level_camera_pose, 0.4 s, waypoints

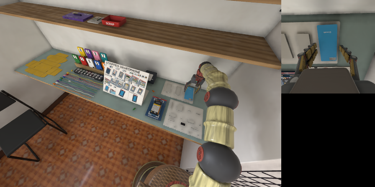R 470 761 615, 0 100 1, 93 1 -36, 86. Camera 1614, 0 79 61, 100 0 0
R618690404500600501593501464086

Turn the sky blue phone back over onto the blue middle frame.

R617696404499600501593501464086
